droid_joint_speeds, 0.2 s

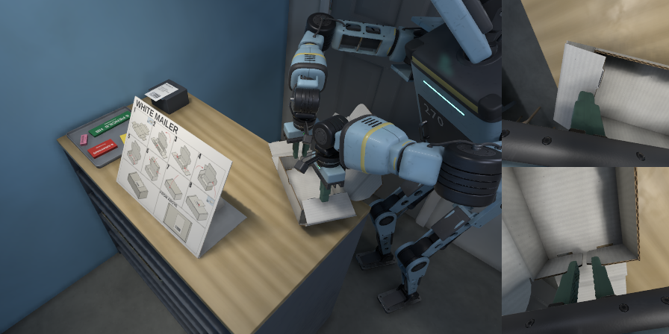R joints 125 30 -107 99 95 -77 -21, 506 -128 70, 0 -1 -100, 100 -2 0, 20. L joints 132 17 -112 91 -80 82 68, 518 88 100, 2 16 -99, -3 -99 -16, 0. Torso joints 402. Base. Camera 863 635 836, -17 -69 -71, -97 26 -2

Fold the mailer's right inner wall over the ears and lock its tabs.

[0.00, 0.00, 0.00, 0.00, 0.00, 0.00, 0.00, 0.79, -0.09, -0.01, -0.05, 0.01, -0.09, -0.08, 0.05, 1.00, 0.000, 0.000, 0.000, 0.00]
